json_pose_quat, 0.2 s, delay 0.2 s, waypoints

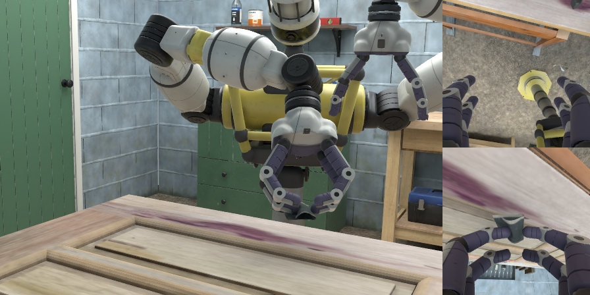R 879 67 885, 54 7 -84, -13 99 0, 24, tips 29 -24 211, 29 26 210, -29 26 211, -29 -26 211. L 485 250 1073, 0 0 -100, -16 -99 0, 202, tips 29 117 235, 29 -117 235, -29 -117 235, -29 117 235. Camera 1996 67 1210, -97 -16 -17, -17 99 2
{"right": {"position": [0.879, 0.067, 0.885], "rotation": [0.286, -0.062, 0.956, 0.020], "gripper": 0.024, "thumb": [0.029, -0.024, 0.211], "index": [0.029, 0.026, 0.210], "middle": [-0.029, 0.026, 0.211], "ring": [-0.029, -0.026, 0.211]}, "left": {"position": [0.485, 0.250, 1.073], "rotation": [0.002, -0.997, 0.078, 0.001], "gripper": 0.202, "thumb": [0.029, 0.117, 0.235], "index": [0.029, -0.117, 0.235], "middle": [-0.029, -0.117, 0.235], "ring": [-0.029, 0.117, 0.235]}}

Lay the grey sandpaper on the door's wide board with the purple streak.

{"right": {"position": [0.874, 0.158, 0.860], "rotation": [0.287, -0.058, 0.956, 0.019], "gripper": 0.025, "thumb": [0.029, -0.023, 0.210], "index": [0.029, 0.027, 0.210]}, "left": {"rotation": [0.000, -0.997, 0.078, 0.000]}}
